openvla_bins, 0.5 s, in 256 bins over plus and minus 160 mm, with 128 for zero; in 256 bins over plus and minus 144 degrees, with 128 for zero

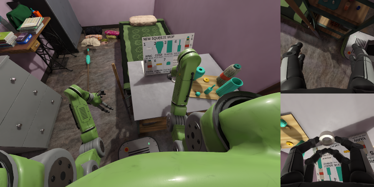R 243 -114 664, 13 12 98, -96 -23 15, 35, tips 18 -26 146, 18 25 146, -18 6 145, -18 -5 145. L -262 69 736, 35 28 90, 53 73 -43, 126, tips 18 74 147, 18 -74 147, -18 -74 147, -18 74 147. Base. Camera 1466, 0 -51 -86

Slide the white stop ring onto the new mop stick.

23 96 114 128 123 120 42 128 128 128 128 128 128 128 128 128 128 128 128 128 128 128 128 128 128 255 128 128 128 128 128 128 128 128 128 128 128 128 128 128 128
